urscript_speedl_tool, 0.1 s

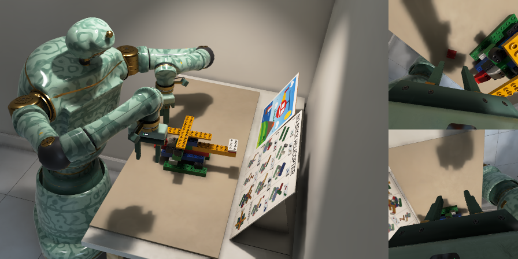R -82 882 1014, 1 100 -1, -98 1 18, 50. L -48 960 1344, 1 100 -1, 31 -1 -95, 43. Base. Camera 1084, 4 60 80, 100 -7 0

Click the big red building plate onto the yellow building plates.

speedl(in_tool([0.000, 0.000, 0.000, 0.00, 0.00, 0.00]), a=5) # right
rq_move(138) # right
speedl(in_tool([-0.001, -0.011, 0.144, -0.01, 0.03, 0.03]), a=5) # left
rq_move(156) # left
set_base([0.000, 0.000, 0.00])
